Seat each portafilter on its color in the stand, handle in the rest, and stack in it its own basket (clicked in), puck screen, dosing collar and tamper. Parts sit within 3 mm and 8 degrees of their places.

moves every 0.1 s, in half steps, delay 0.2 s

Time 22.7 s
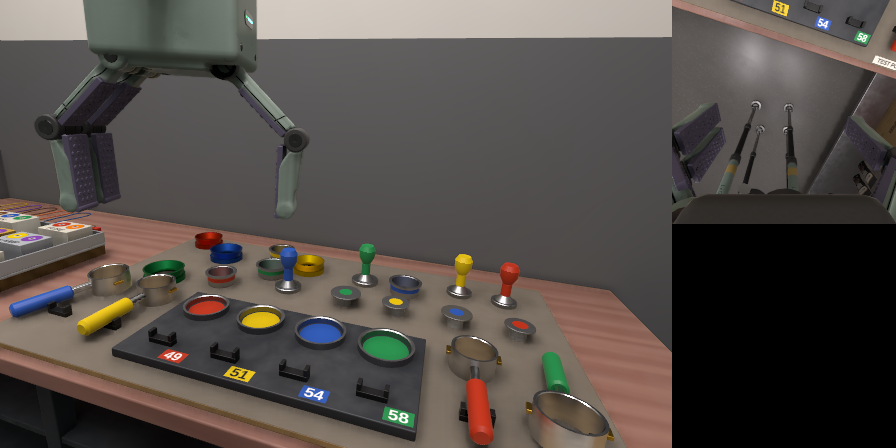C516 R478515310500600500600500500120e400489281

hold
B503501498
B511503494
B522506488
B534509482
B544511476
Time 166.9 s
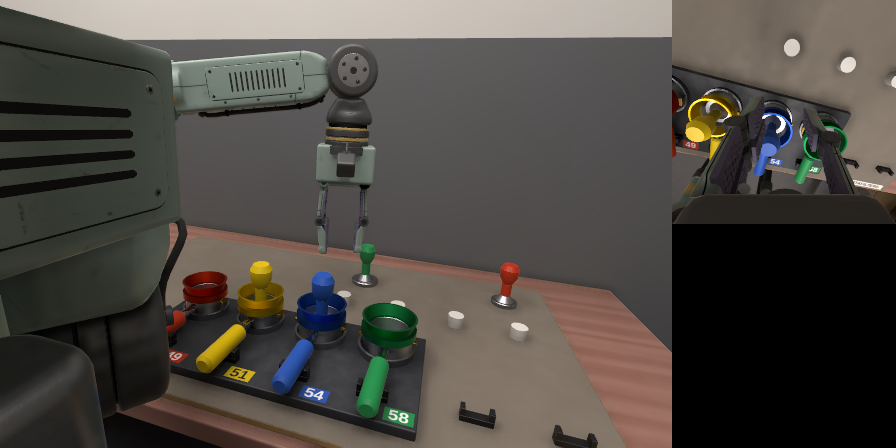C516 R508543391500600499600500499041e422500375

R538504601
R536508601
R535516596
R529526577
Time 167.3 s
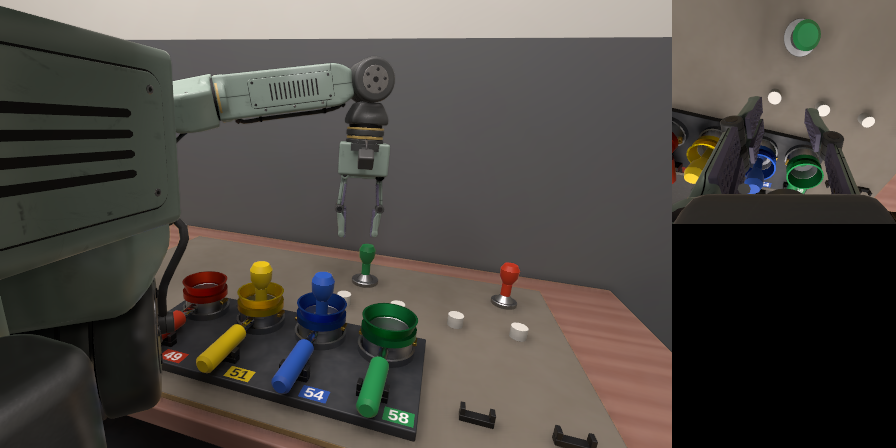C516 R516544413500600499600500499045e436503381

R518534548
R509528522
R503514509
hold
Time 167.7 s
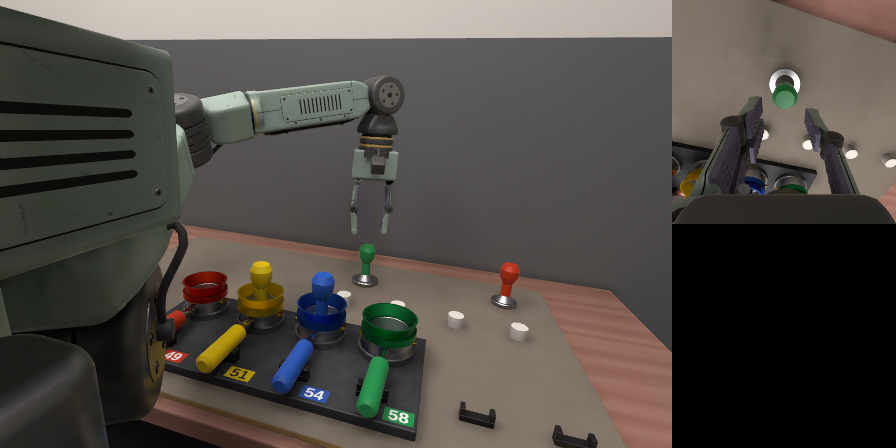C516 R521549427500600499600500499045e443507385

hold
hold
R501518498
R499536497
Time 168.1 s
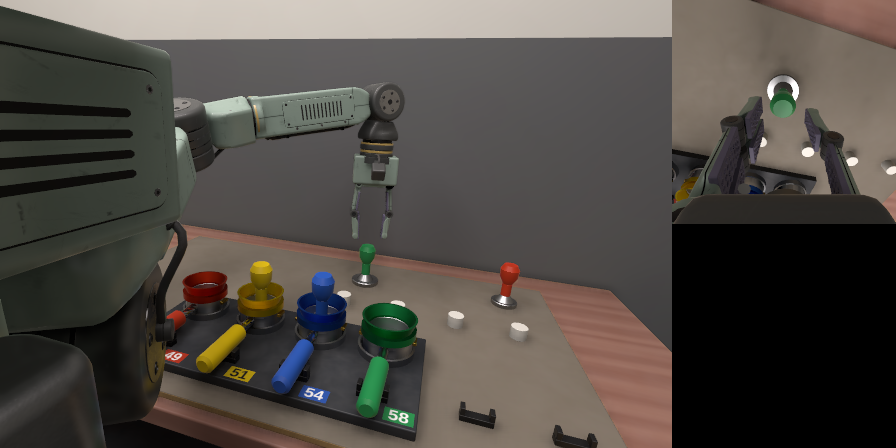C516 R521550428500600500600500499045e443507385

R498544499
R497540501
R500526500
R500512500
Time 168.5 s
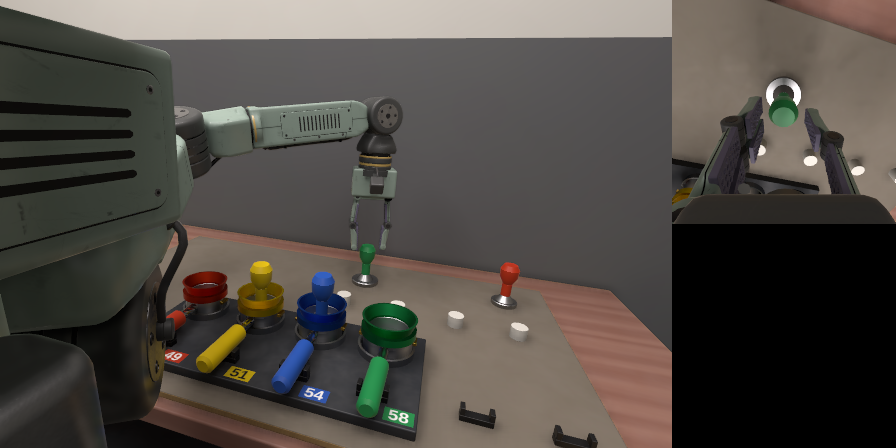C516 R521558427500600500600500499045e442511386

hold
hold
R500500500500500500480
hold
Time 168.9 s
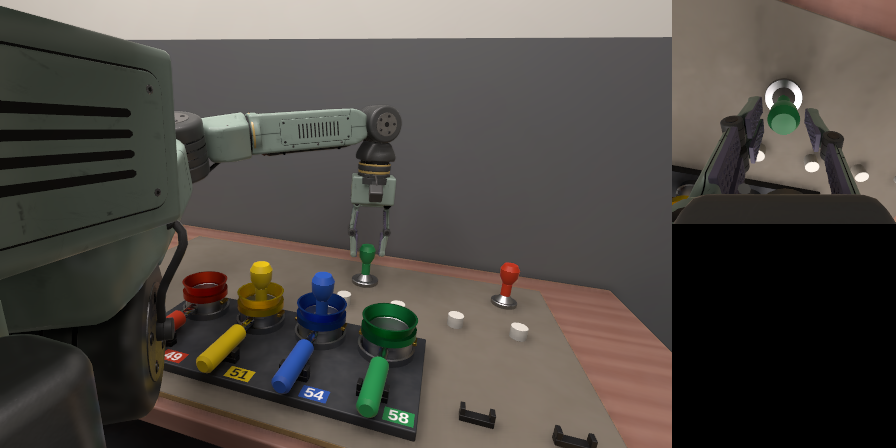C516 R521560427500600500600500499045e441511386

hold
hold
hold
hold
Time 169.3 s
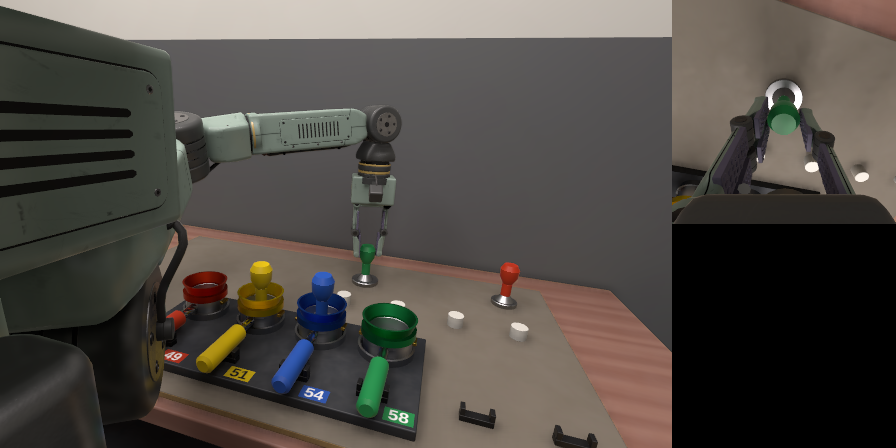C516 R521560427500600500600500499032e441511386

R500496500500500500492
R501478498
R500456494
R501430479
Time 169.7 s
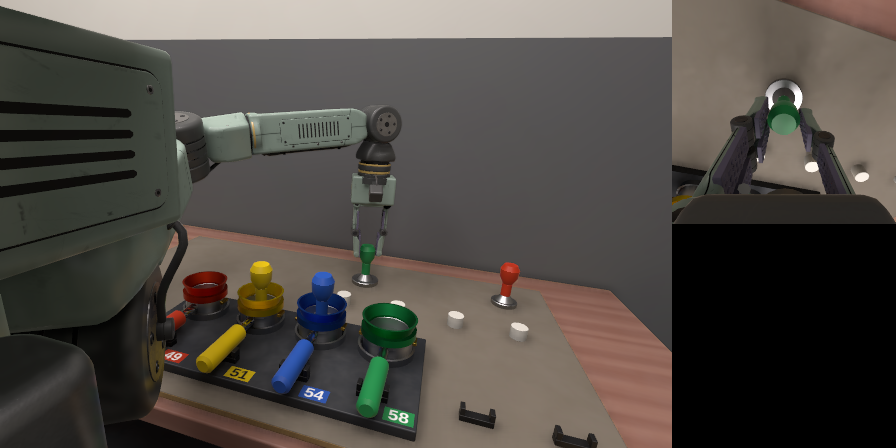C516 R521558427500600500600500499032e441511386

R503416461
R505422436
R505442417e484458480
R504466406e479468480
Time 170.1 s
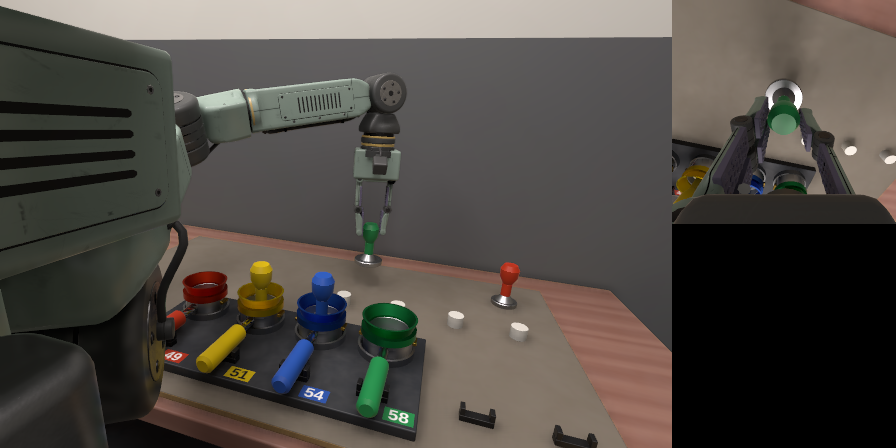C516 R521543419500600501600500499032e441503383

R505482398e479476482
R505494396
R508498395
R507500391
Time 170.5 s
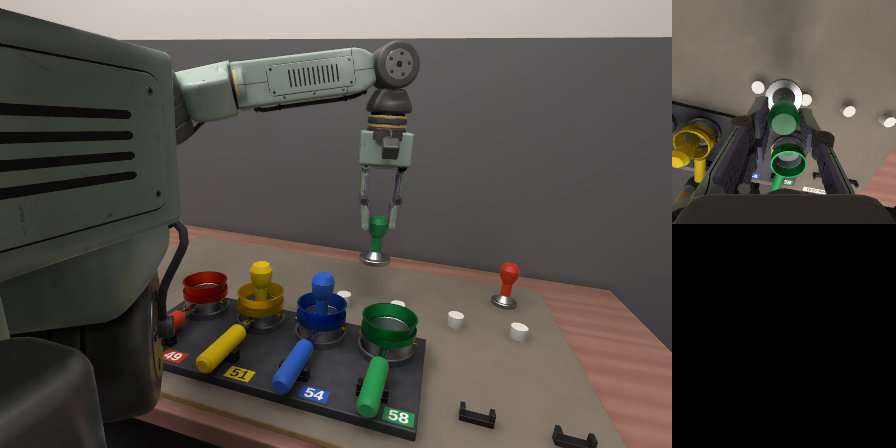C516 R522538398500600501600500499032e436497379

R506500392e498500499
R506502394e508512509
R504504406e510506508
R505508423
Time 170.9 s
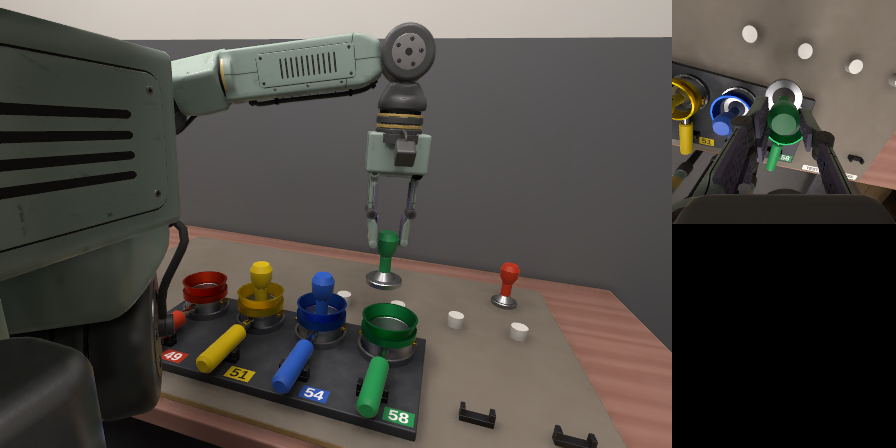C516 R524538375500600501600500499032e435496378

R505510449
R501514477
R500514494
R500508500
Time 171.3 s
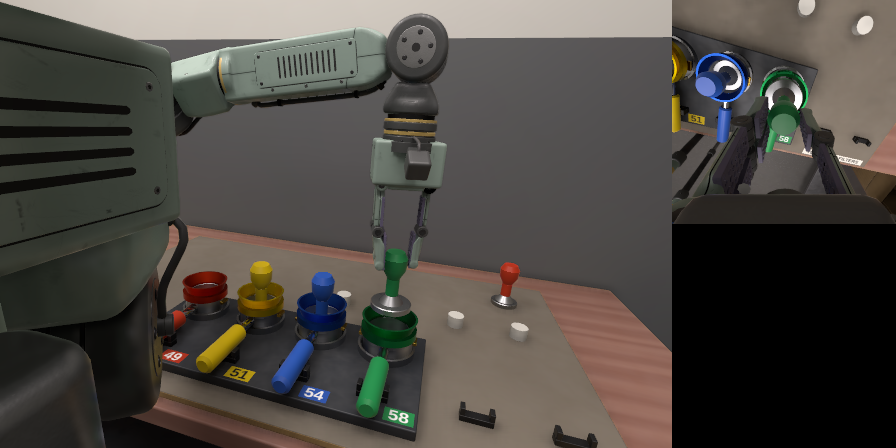C516 R524541363500600501600500499032e437495378

hold
hold
R500508500
R500520500
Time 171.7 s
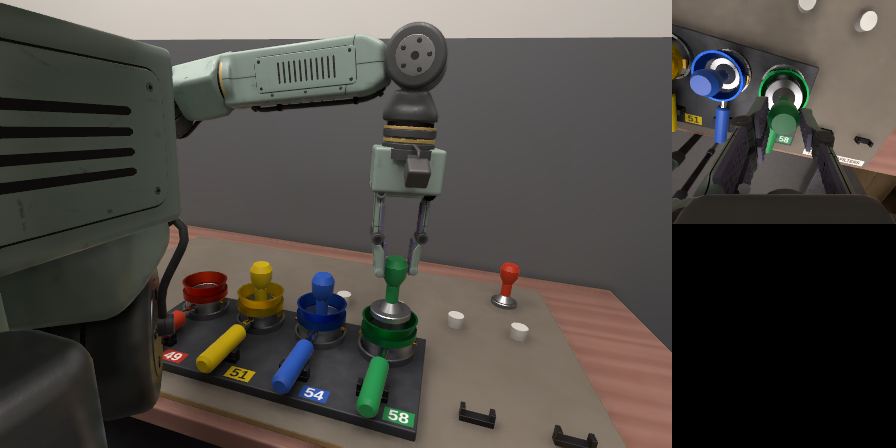C516 R524542363500600500600500499032e437496379

R500528500
R500534500
R500536500
R500534500
